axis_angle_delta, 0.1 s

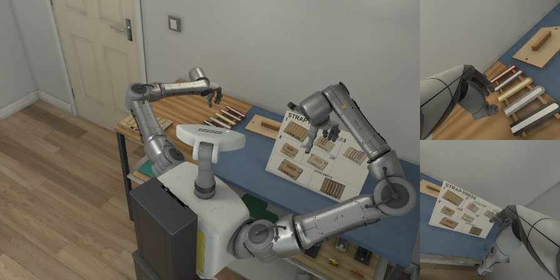R 482 -120 404, -1 0 -100, 100 -5 -1, 104, tips 9 -10 133, 25 112 135, 7 113 135, -11 113 131. L 665 588 112, 2 0 -100, -100 -9 -2, 30, tips 15 -28 134, 25 -74 135, 7 -74 135, -10 -44 72. Base. Camera -507 -574 1258, 54 54 -65, 73 -68 4

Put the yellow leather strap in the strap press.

right position: 0.0 0.0 0.0; thumb: 0.0 0.0 0.0; index: 0.0 0.0 0.0; ring: 0.0 0.0 0.0
left position: 2.9 -4.8 -1.9; rotation: -0.17 -0.80 -0.57 0.5; gripper: 3.0; thumb: 0.0 0.0 0.0; index: 0.0 0.0 0.0; middle: 0.1 0.0 0.0; ring: 0.0 0.0 0.0
base: 0.0 0.0 0.0
